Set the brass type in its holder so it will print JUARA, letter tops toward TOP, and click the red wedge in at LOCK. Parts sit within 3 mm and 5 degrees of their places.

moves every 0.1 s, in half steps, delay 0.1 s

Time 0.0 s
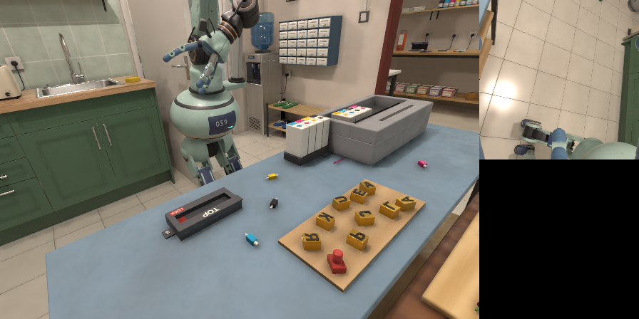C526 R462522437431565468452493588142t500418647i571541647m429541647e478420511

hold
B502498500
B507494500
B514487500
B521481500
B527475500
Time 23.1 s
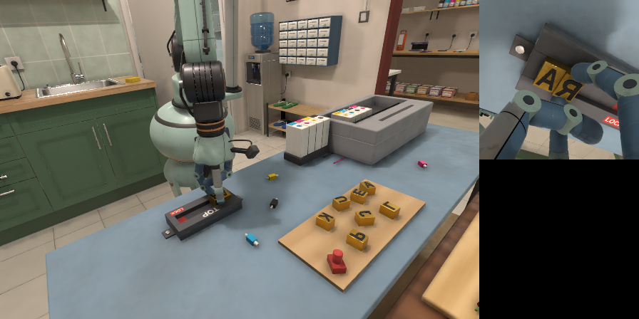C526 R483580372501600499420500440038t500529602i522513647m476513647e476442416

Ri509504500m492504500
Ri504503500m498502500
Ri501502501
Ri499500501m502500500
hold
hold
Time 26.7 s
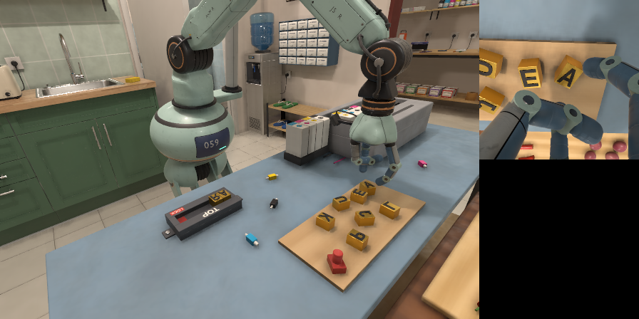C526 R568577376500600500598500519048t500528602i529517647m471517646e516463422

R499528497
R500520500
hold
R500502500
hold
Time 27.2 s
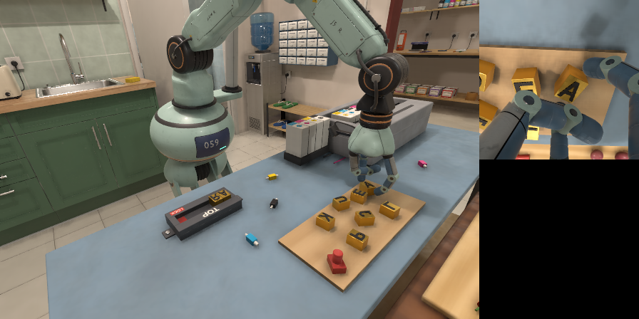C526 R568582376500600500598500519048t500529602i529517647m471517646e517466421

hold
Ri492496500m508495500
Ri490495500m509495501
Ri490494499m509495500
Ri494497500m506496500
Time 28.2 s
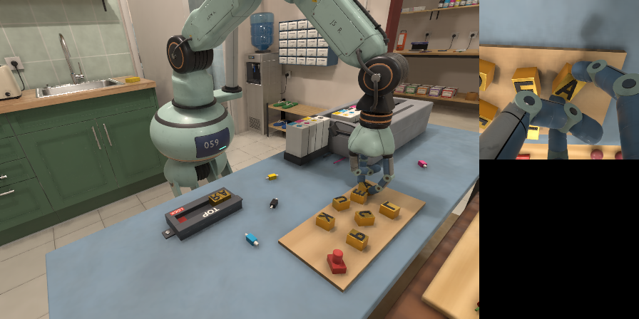C526 R568582376500600500598500519033t500528602i521510648m480509648e517465421

Ri484498493m517499493
hold
hold
R500490500
R500478500
R497456501
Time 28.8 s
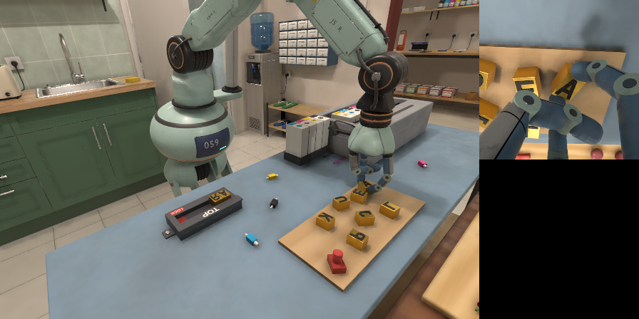C526 R568579376500600500598500519033t500528602i521510647m480509647e517464422

R487440500498506499500
R455436496493522495500
R421444494490540488500
R398460494486562480500
R387474494484580475500
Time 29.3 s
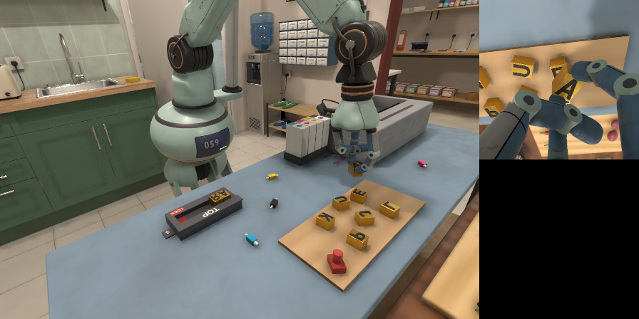C526 R550565374510599489598488482033t500529602i521510647m480509647e503446427

R385484494485590471500
R385488494489594472500
R386492492498594478500
R386494492507596481500
R386496490516596487500
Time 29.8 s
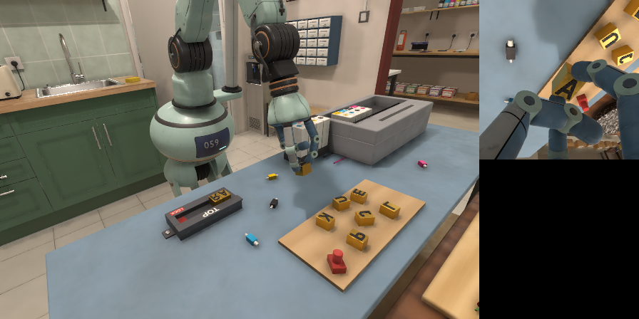C526 R522562372515595473550469419033t500529602i521510647m480509647e486433433

R387496488522596491500
R386498485531602497500
R386502485536604501500
R390508487533604502500
R395516489527600502500
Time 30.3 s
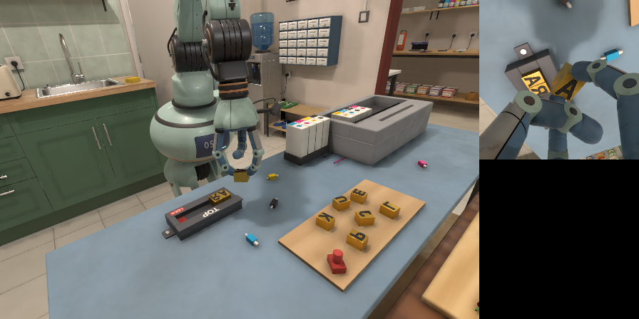C526 R491563369502600492461493408033t500528602i521510647m480509647e477433427

R418530491517584500500
R447540493508562501500
R474538497501536503500
R492526499499514502500
R499514502
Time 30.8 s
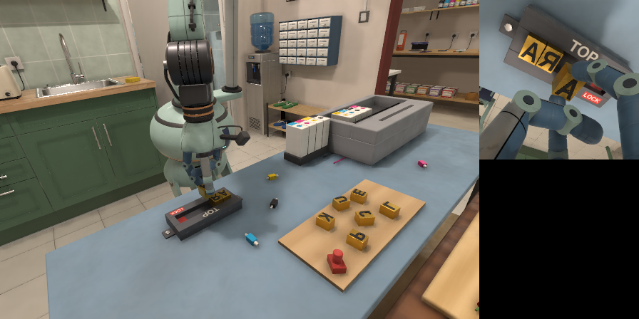C526 R478571368500600500421500438033t500529602i521510647m480509647e472439419

R500504500
hold
hold
R500508500500498500500
R497516501500496500500
R498520499
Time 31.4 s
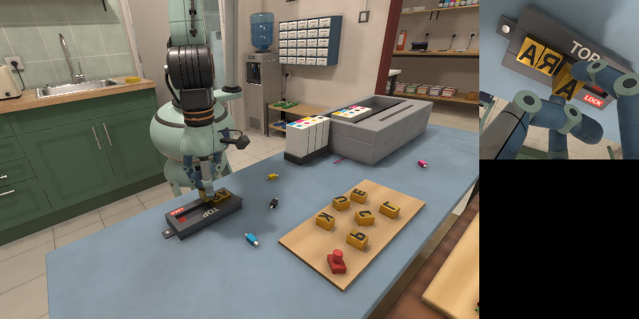C526 R477573368500600499422499437033t500529602i521510647m480509647e473440417

R500520500
R500516500
R499514502
R501512503
R504510501
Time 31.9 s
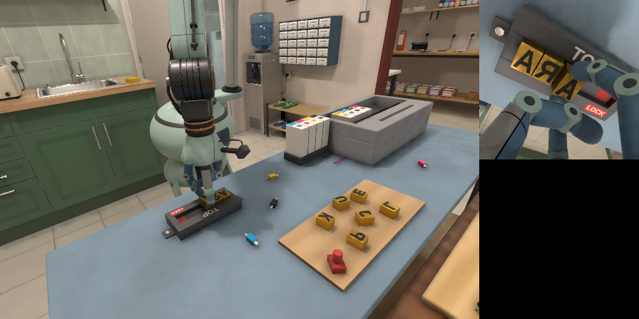C526 R477578368500600500423499437033t500529602i521510647m480509647e473443414

R506506502
R505502504
R503500503
hold
hold
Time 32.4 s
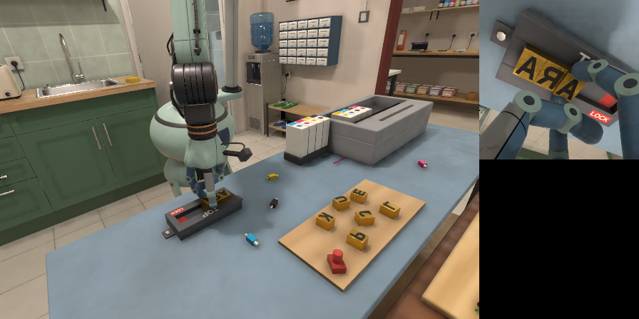C526 R478579369500600499423499437033t500528602i521511647m480510647e474443414

Ri509505500m490506500
Rm492505499
Ri509505499m492504498
Ri508504499m492505499
Ri502502499m496503500
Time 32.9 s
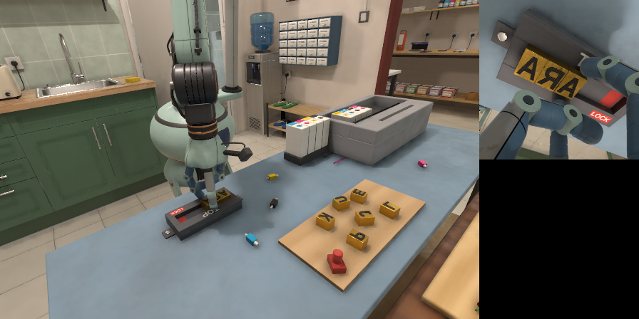C526 R478579369500600499423499437047t500529602i530516647m472515646e474443414

Ri500501500m499501501
Ri498500500m501500501
R500502500
hold
R500500500
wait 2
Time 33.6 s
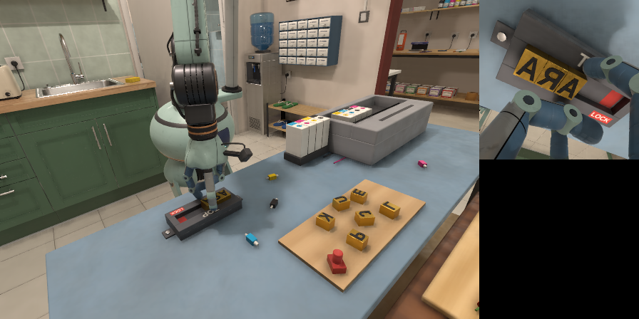C526 R478580369500600499423499437049t500529602i530517646m471517647e474443414

R500490500
R500476500502498501500
R506458500
R522444499497494501500
R556448499485480499500
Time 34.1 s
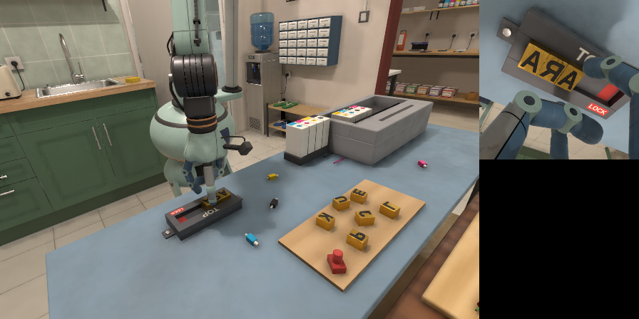C526 R479573369499600500423499436049t500529602i530517646m471517647e474438420

R590464499476466495500
R611480499468454494500
R618490499466448494500
R618496499476446495500
R618498497489444500500
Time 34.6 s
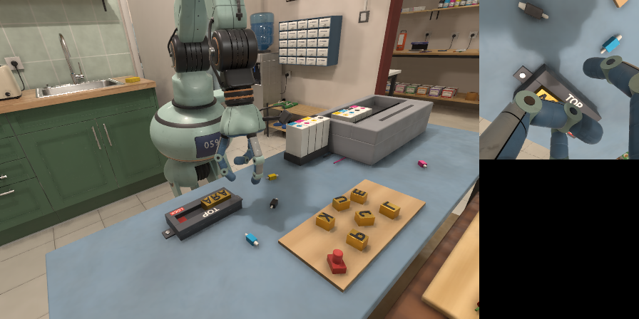C526 R506565368508597476452483414048t500529602i530517646m471517647e483434429

R622500494508446507500
R624502495522448515500
R624506495527448519500
R614512493527452519500
R589524495519462513500
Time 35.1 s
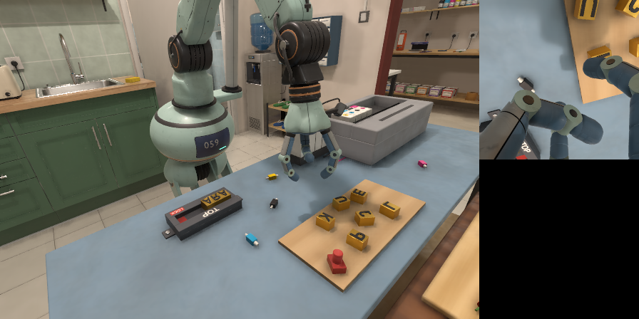C526 R539566367504600493501493400048t500529602i530517646m471517647e500447422

R565534498511472506500
R534532500504484501500
R511524500
R500514500499498497500
hold
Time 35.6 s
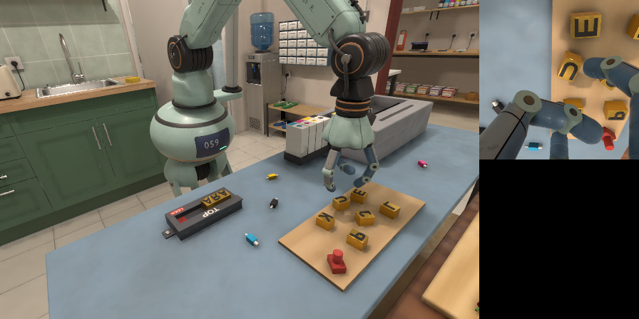C526 R550573367499600501519501402048t500529602i530517646m471517647e507457419

R500500500500500500500
hold
hold
R501512498498500499500
R501526498
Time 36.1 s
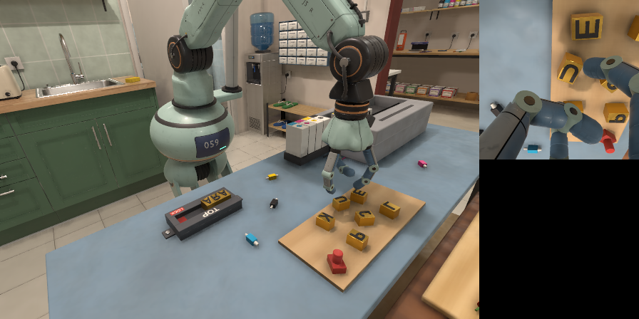C526 R551573367499600500520501402048t500529602i530517646m471517647e507457418

R500532500
R500530500
R500526500
R500518500
R500508500
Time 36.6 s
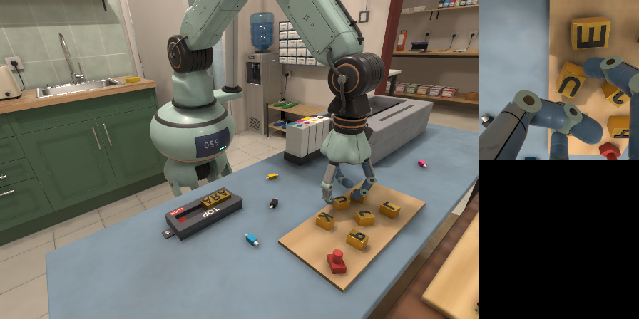C526 R551581367500600500520500402048t500528602i530517646m471517647e509461416

hold
hold
Ri491495501m510494500
hold
Ri490495500m509494500
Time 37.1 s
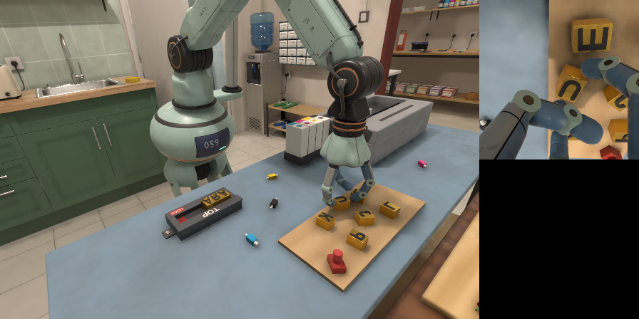C526 R551582367500600500520500402039t500529602i524514647m477513647e509462416

Ri494497499m506497499
Ri493497498m507496498
Ri490495497m510496497
Ri487495496m512496496
Ri485495495m514497496
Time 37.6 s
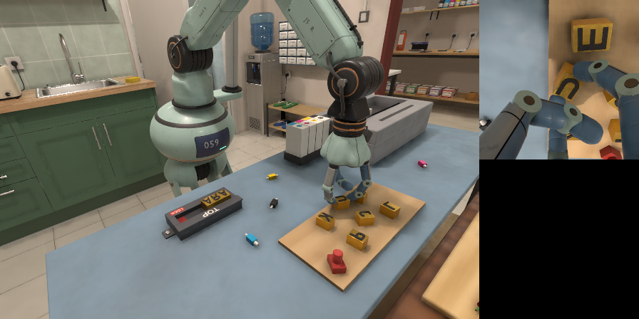C526 R551582367500600500520500402033t500529602i521510647m480509647e509462416

Ri483496494m516499495
Ri482498493m518501494
hold
hold
R500492500
R500480500
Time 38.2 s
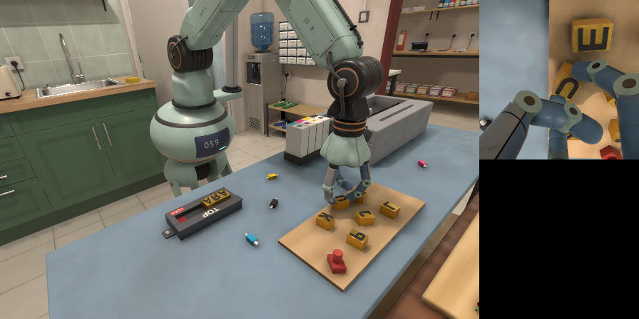C526 R551581367500600500520500402033t500529602i521510648m480510648e509461416

R498460499
R490446498499498497500
R462442499493488495500
R431446496486476493500
R410460496476456489500
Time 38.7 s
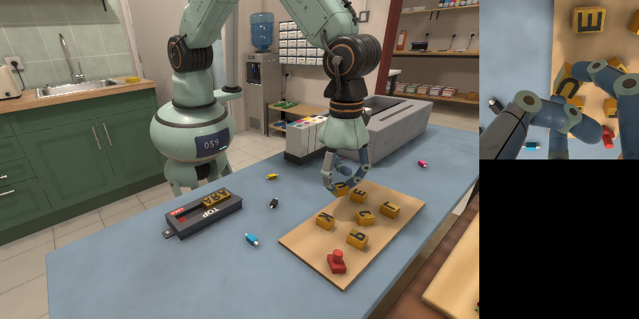C526 R543568366504600494529494404033t500528602i521510648m480510648e501449421

R399476497469440491500
R393484496466432500500
R393490496465430508500
R394494497472430517500
R395496495482430525500
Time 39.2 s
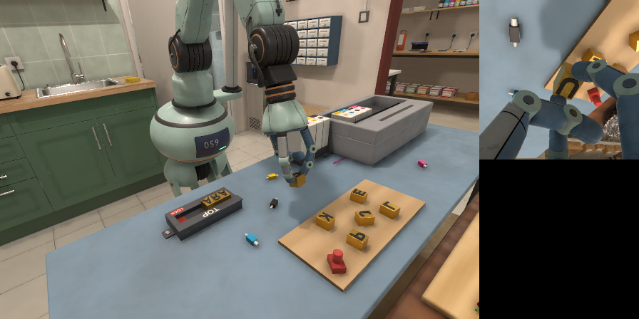C526 R517564365514595473574472439033t500529602i521510648m480510648e484435429

R397496491498432529500
R395496491510432531500
R395500491519432529500
R395504489527432525500
R397508490527432519500
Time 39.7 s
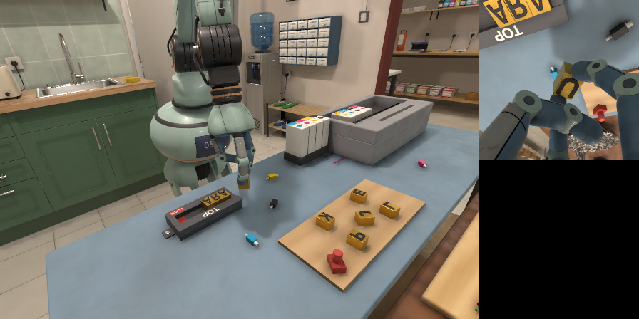C526 R486564363504599487600497503033t500529602i521510648m480510648e474434424

R407516491524434511500
R427528494515440506500
R453538495507452505500
R477536498501470503500
R494524500499486502500
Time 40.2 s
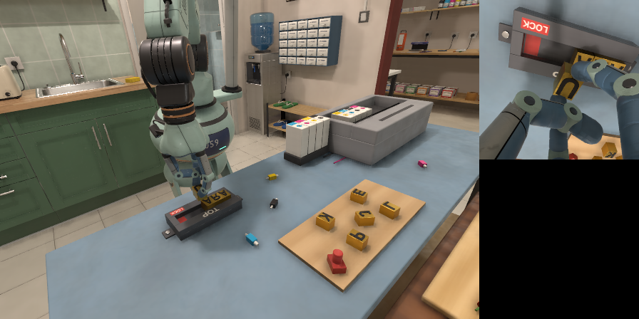C526 R469571361501600500588499547033t500529602i521510648m480510648e468441415

R500512500
hold
hold
hold
R497500503501496498500
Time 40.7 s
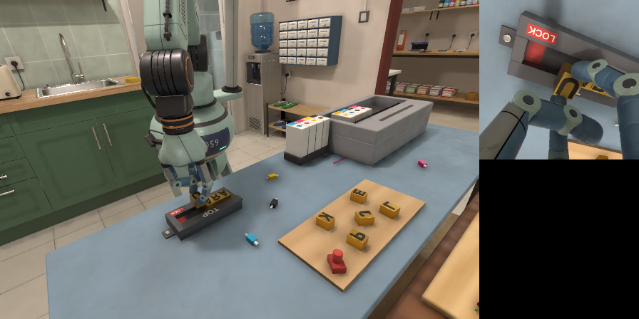C526 R469573361500600499587500550033t500529602i521510648m480510648e468442414

R497504503501492498500
R497510503501494498500
R499516502
R500516500
R500514500
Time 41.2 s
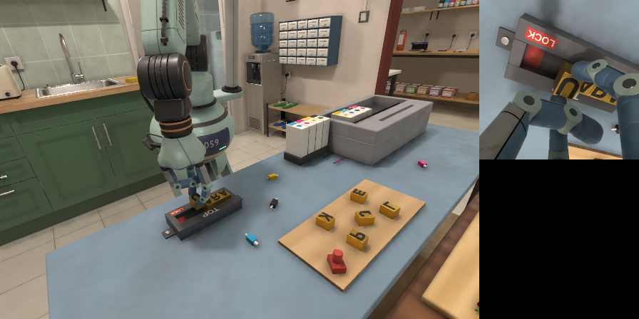C526 R468576362501600500585499553033t500529602i521510648m480510648e468443412

R502516501
R503516503
R505512504i497501499m503500498
R504506506i496501498m505500497
Ri494501498m508499496
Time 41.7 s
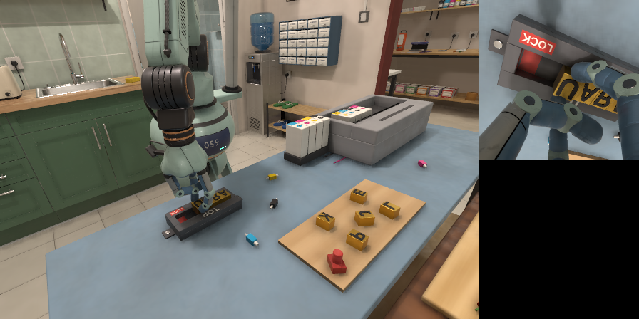C526 R469580362501600500585499553035t500529602i521511647m478511647e468445411

Ri492501497m511499495
Ri490501497m515499495
Ri488501496m517499494
Ri501506499m502504498
Ri505508498m495508498
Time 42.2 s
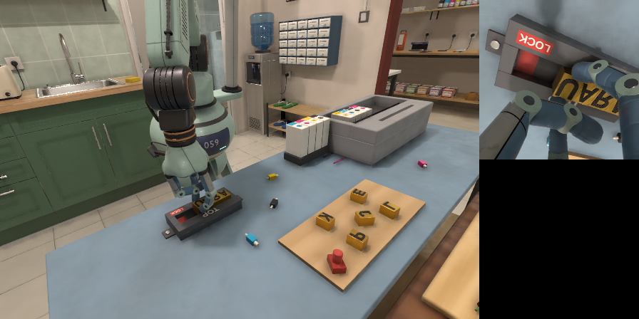C526 R469580362501600500585499553034t500528602i521511647m479510646e468445411

Ri505507498m495507498
Ri508505498m492505498
Ri507501501m492502501
Ri504499502m496500502
hold
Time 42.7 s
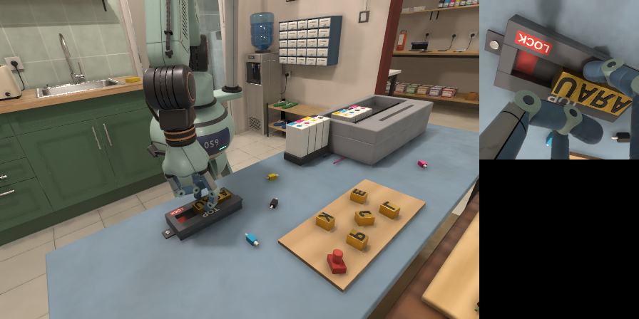C526 R469579363501600500585499553050t500529602i530518645m470518645e468445411

hold
Ri499499500m501499501
hold
hold
R500490500
R503476499
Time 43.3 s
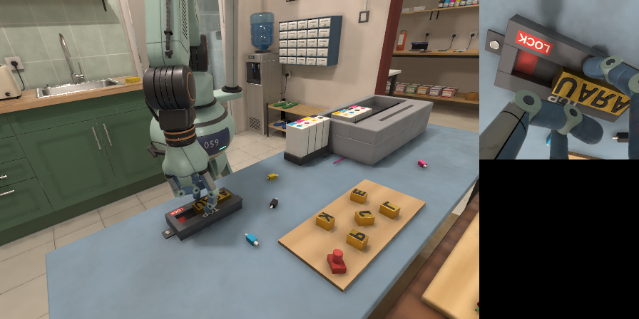C526 R469578363501600500585499553048t500529602i530517647m471517647e468445411

R510454497498498499500
R523440496498492499500
R558444492489482500500
R595460486478470501500
R618476482466460500500
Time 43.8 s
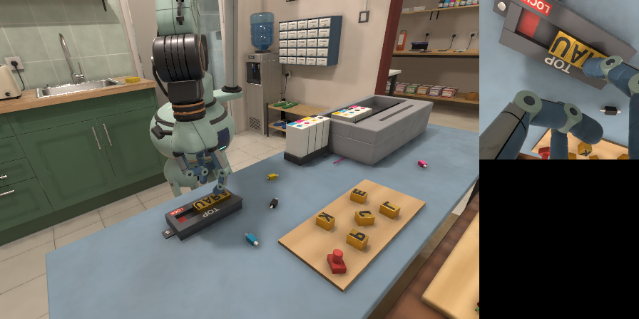C526 R481566360502600491577504564048t500529602i530517647m471517647e473437421

R622488481458454497500
R622494481463452495500
R625494480475452497500
R628498477491456501500
R626500476504458506500
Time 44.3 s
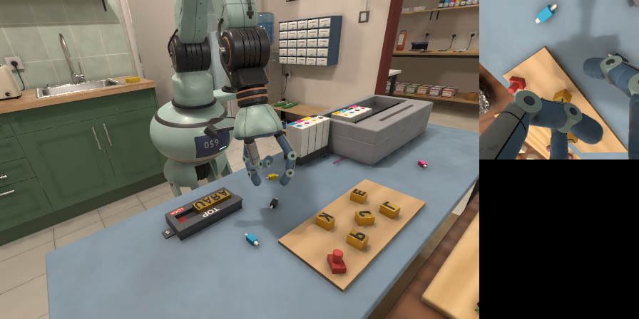C526 R519563354513595471540522589048t500529602i529517647m471517647e485438424

R631502476519456513500
R627504475529458519500
R625508474533460521500
R618514476530462517500
R594528484517468511500
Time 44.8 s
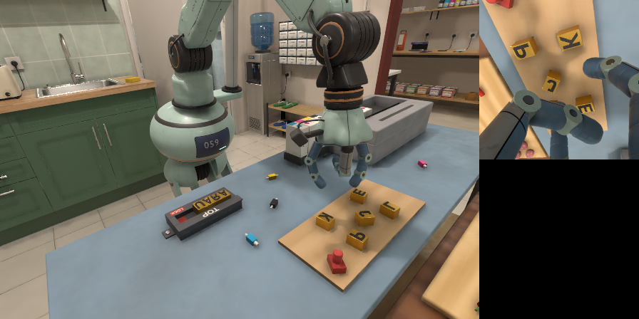C526 R549565349502600497505503600048t500529602i529517647m471517647e504461413

R566538490507478505500
R534534494502488501500
R512526496
R503516497499498497500
hold
